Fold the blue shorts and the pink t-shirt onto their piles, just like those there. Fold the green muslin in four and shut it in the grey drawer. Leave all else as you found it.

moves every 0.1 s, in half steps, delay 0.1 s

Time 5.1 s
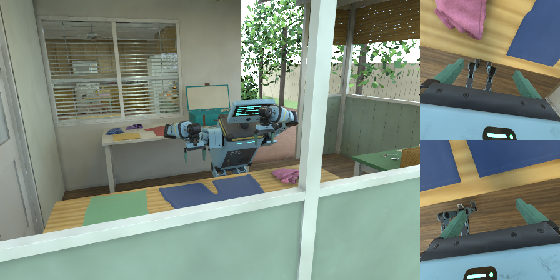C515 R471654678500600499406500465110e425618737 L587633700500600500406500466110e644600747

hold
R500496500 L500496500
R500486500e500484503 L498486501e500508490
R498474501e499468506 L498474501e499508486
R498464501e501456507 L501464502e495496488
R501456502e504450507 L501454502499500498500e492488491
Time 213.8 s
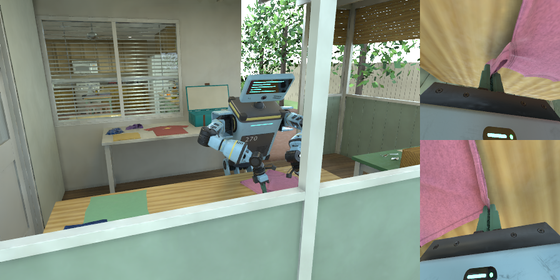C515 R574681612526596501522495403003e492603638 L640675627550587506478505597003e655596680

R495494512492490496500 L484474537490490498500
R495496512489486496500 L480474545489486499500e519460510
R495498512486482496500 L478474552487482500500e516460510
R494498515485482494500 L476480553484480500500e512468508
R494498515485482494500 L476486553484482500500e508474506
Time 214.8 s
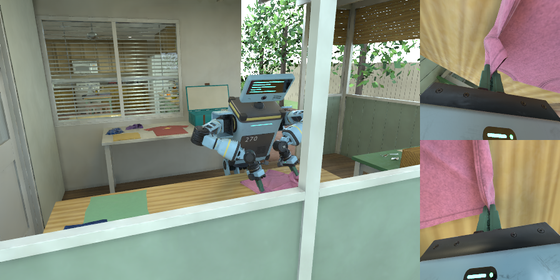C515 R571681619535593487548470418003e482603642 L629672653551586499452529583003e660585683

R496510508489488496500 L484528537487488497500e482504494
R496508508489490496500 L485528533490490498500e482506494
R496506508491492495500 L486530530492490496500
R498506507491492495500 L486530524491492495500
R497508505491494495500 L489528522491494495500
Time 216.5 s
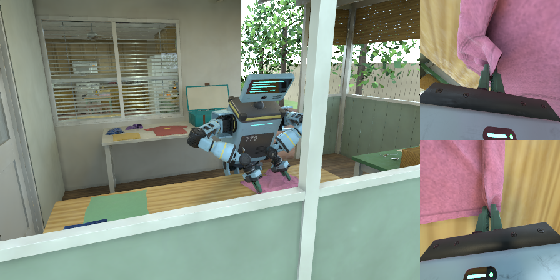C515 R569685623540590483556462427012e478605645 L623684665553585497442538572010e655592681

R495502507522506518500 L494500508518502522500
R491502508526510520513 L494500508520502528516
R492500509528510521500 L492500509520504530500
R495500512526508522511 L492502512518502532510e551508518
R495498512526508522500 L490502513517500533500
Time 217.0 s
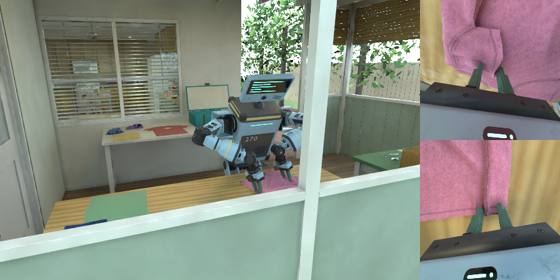C515 R567685625522598503555491417042e487602640 L620684668530595512438509578041e667594684

R493498514522510521504 L489500512514500533505
R493500514515508516500 L492500512509500524500
R494500515509506508500 L491500515504500515500
R493500516505504503500 L487500516500500510500
R491500518504502502503 L486500517499500506503
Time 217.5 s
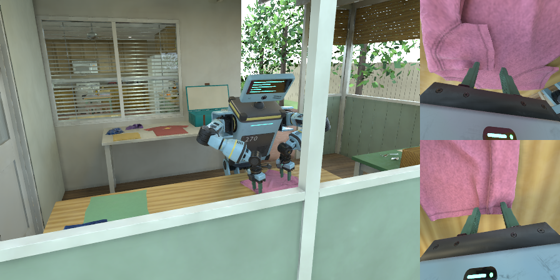C515 R566685629511598516549509413046e491601639 L618684672510598519438491578046e676597689

R491498518503502500500e494492502 L486500517499500506500
R491498518501504502500 L486500517
R492498519 L487498519500498503500
R491496518500500500505 L487496519498498501504
R491488518499500498500 L487488519499498498500
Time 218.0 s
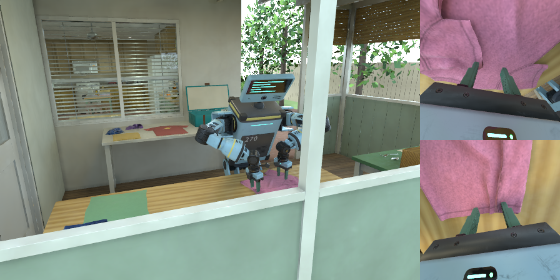C515 R563684634510598517547510412054e489600640 L614684677507598518438490578053e677598689

R491482515497500497500 L487480519497496497500
R492476509496500498500 L491474515497494497500e494474499
R495472504496500498503 L496472508497496497504
R499468498497500497500 L504468499496496495500
R499466493497500497500 L509466495496496495500
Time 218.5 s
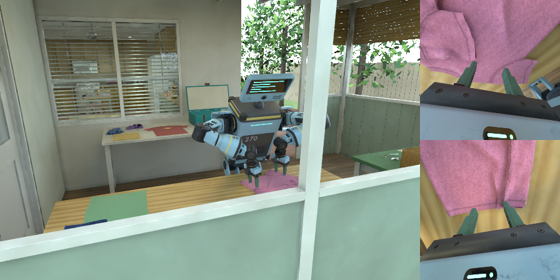C515 R562677636513598514547506412057e484597642 L612677680510598516435494575057e676592689

R501460489496500495500 L514462491499494496500
R504458486496500495500 L518460490499494496500
R504460486497500497500 L520462489498496494500
R504464486497500497503 L516466492498496494503
R501470489499500496500 L514470491499496496500
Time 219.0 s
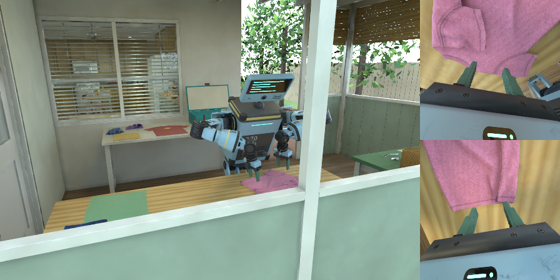C515 R562666633517598510547501412059e481593643 L617666677514598514431499572058e678585691

R501478492499500496500 L511478494500498497500
R501488494 L506488495
hold
hold
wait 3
B496500500
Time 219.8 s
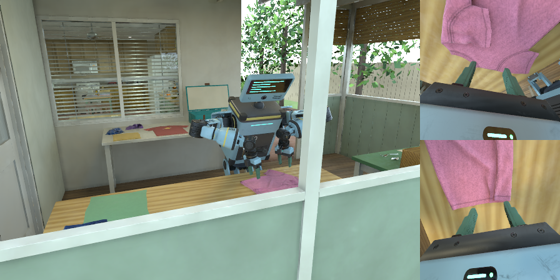C515 R562663632519598510547500412060e480592644 L618663676515598514430500572060e679583692

B484500500
B468500500
B455500500
B449500500
B450500500
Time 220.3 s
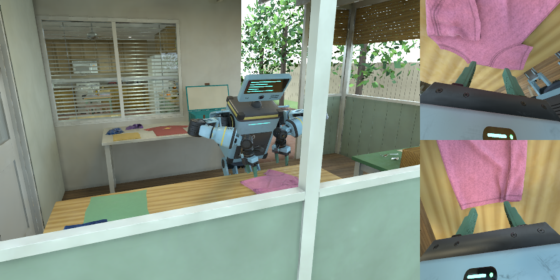C515 R557663646518598510547500412060e473592661 L613663691515598515430500572060e673583709

B459500500
L502502496 B473500500
B490500500
hold
hold
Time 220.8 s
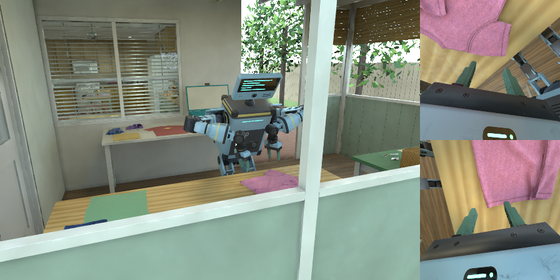C515 R551663662519598510547500412060e469592673 L607663706515598514430500572060e668583721

hold
hold
hold
hold
hold
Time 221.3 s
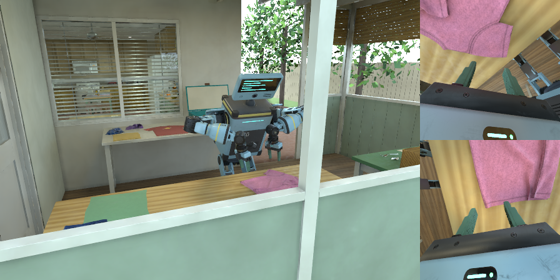C515 R552663661519598510547500412060e469592673 L607663705515598514430500572060e668583721

hold
hold
R498510504500500500497 L494510505495496504497
R495522507499500498493 L489522509488494507494
R494530508496498498500 L485532513482492510500
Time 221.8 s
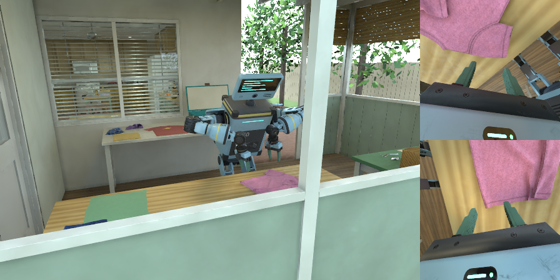C515 R552665661519598510547500412053e469593673 L607665706513598512429501570054e669584721

R493534511496498498496 L479536515479488512497
R492540512496498498500 L478540518479486515500
R492542512496498498497 L478542518477488516497
R492542512 L480542516479488515500
R493538511497500497496 L481538515482490512497e503530497
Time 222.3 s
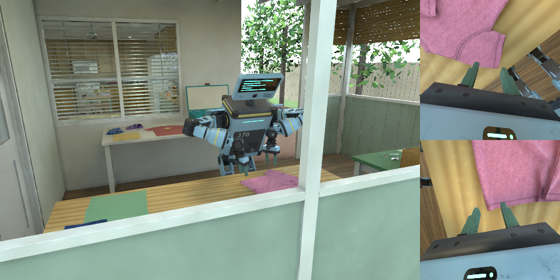C515 R549675664520598507549496413046e467598674 L601676710500600493422505562048e672591722

R494536508 L486534511485492510500e499524496
R497532505499498498500 L489530506489494506500e499526496
R498526501 L495526504
R500518500 L498520501498500501500
R498518501 L500518500
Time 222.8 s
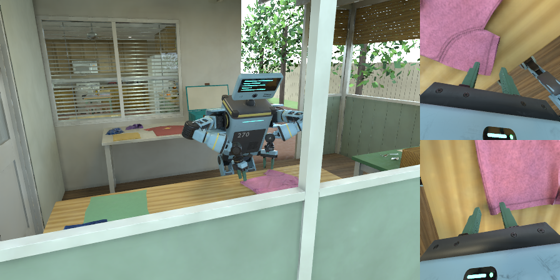C515 R548684665521598506550494413042e467602674 L598684712495598483418506557045e672598721

R500516500 L500516500
R500514500 L500512500
R500510500 L500510500
hold
hold
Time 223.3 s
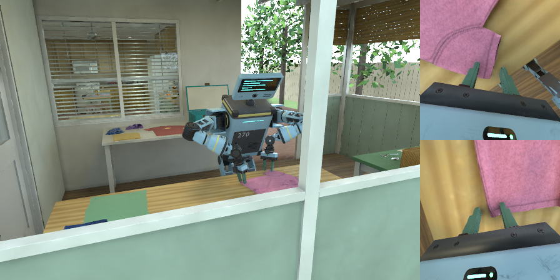C515 R548687665521598506550494413042e467603673 L598688712495598483418505557045e671601721

hold
R502502499498500501495 L503500497500500500495
R502502496497500500491 L505500496499500498489
R505502493 L506500495
R503502495499500498495 L505500496499500498495
R505502493 L505500496499500498500
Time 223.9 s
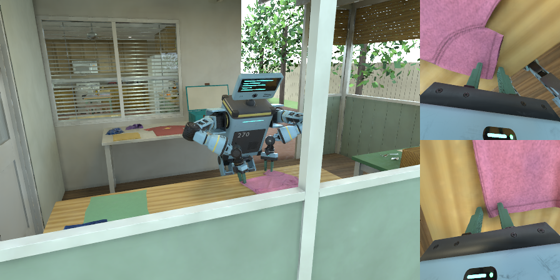C515 R549687665521598504550493414028e468603673 L599688712495598482418506557029e672600721

R503502495499500498494 L505500496499500498494
R503502495e503494497 L506500495499500498500
R503502495496502498496 L506500495497500497495
R503502495 L506500498499500496500
R503502495496500498491 L505500496499500496491
